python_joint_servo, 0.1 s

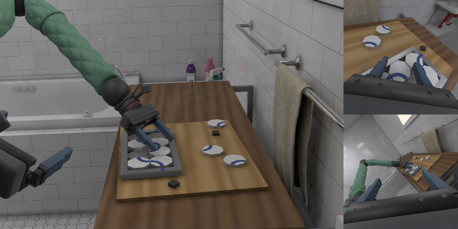R joints 46 24 -14 125 -83 70 12, 628 -49 1151, 8 99 -10, 91 -12 -41, 110. L joints -9 117 -13 123 -127 1 49, 694 478 906, 74 -39 -55, -47 -88 0, 67. Torso joints 513. Base. Camera 970 -573 1404, -21 91 -36, 98 21 -4
right.servo_j([0.798, 0.424, -0.237, 2.186, -1.446, 1.218, 0.201])
right.gripper.move(0.110)
left.servo_j([-0.162, 2.034, -0.223, 2.150, -2.216, 0.018, 0.858])
left.gripper.move(0.067)
torso.move(0.513)
base.move(0.000, 0.000, 0.000)

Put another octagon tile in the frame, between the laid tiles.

right.servo_j([0.799, 0.424, -0.238, 2.184, -1.446, 1.218, 0.201])
left.servo_j([-0.287, 2.145, -0.167, 2.067, -2.201, -0.138, 0.875])
left.gripper.move(0.075)
